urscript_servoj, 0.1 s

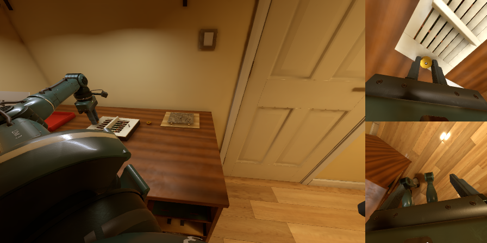R joints 111 45 -89 114 -70 98 -110, 384 -162 168, 0 0 -100, 0 -100 0, 110. L joints 96 108 -88 58 84 -96 -81, 145 772 54, -1 0 -100, -51 -86 1, 27. Torso joints 246. Base. Head 45 34. Camera 92 63 413, 59 58 -56, 71 -71 0
servoj([1.9384, 0.7899, -1.5537, 1.9903, -1.2188, 1.7147, -1.9113]) # right
rq_move(0) # right
servoj([1.6770, 1.8857, -1.5336, 1.0093, 1.4622, -1.6816, -1.4162]) # left
rq_move(193) # left
set_torso([0.246])
set_base([0.000, 0.000, 0.0000])
set_head([0.7844, 0.5951])

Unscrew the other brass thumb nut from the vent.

servoj([1.9375, 0.7898, -1.5544, 1.9909, -1.2197, 1.7139, -1.9113]) # right
servoj([1.6917, 1.8910, -1.5394, 1.0143, 1.4594, -1.6796, -0.8932]) # left
rq_move(206) # left
